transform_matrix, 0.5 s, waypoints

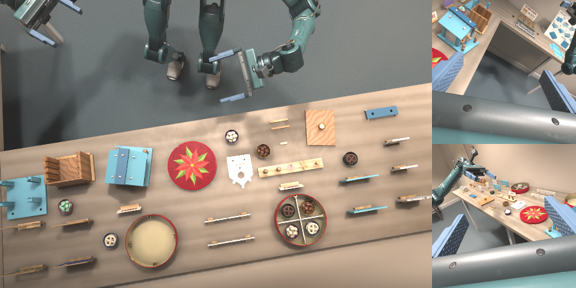R 449 -178 372, 28 96 -8, 96 -28 1, 110. L 475 274 310, 39 -87 -31, -82 -48 30, 110. Base. Camera 833 355 1182, -19 -5 -98, -24 97 0
right matrix: 0.012 0.959 0.284 0.449 0.085 -0.284 0.955 -0.178 0.996 0.013 -0.085 0.372; gripper: 0.110
left matrix: 0.410 -0.825 0.389 0.475 -0.134 -0.477 -0.869 0.274 0.902 0.304 -0.306 0.310; gripper: 0.110
base: 0.000 0.000 0.000

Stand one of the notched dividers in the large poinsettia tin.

right matrix: 0.012 0.959 0.284 0.449 0.084 -0.284 0.955 -0.178 0.996 0.012 -0.084 0.372
left matrix: 0.213 -0.960 0.181 0.459 -0.683 -0.279 -0.676 0.305 0.699 0.020 -0.715 0.211
